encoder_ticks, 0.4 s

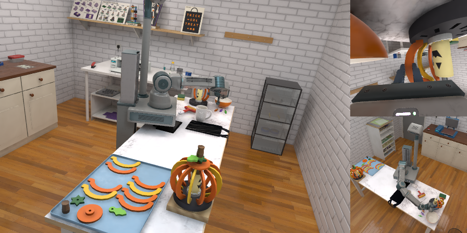R joints -11 87 60 67 16 38 -104, 463 592 101, -39 85 -34, -91 -40 5, 19. Torso joints 567. Base. Camera 133 -1581 738, 2 92 -38, 99 2 11
1924,3036,2734,2816,2231,2480,864,19,567,0,0,2048

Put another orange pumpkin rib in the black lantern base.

1922,3047,2733,2810,2229,2480,857,0,567,0,0,2048
